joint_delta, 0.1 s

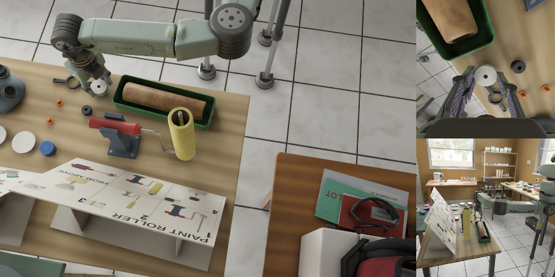R joints -2 93 92 89 87 88 32, 642 -379 799, 0 0 -100, 88 -48 0, 45. Torso joints 618. Base. Camera 1103 5 1790, -33 -5 -94, -16 99 1

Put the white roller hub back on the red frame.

R500504497500496503500488 B500500500
